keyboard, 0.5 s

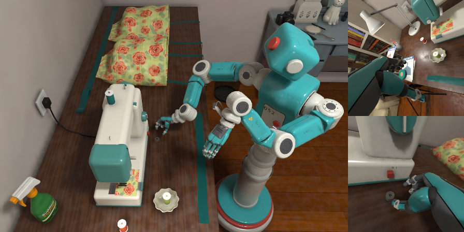R -59 935 756, -40 82 -41, -72 0 70, 21, tips 10 10 82, 10 52 83, 4 29 49, -7 26 44, -14 26 40. L 123 684 488, 0 100 0, 72 0 70, 63, tips 10 8 81, 14 -69 82, 3 -70 83, -8 -70 80, -19 -69 68. Camera 987, 0 74 67, 100 0 0

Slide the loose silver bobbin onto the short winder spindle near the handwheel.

R> a6 f10 s3
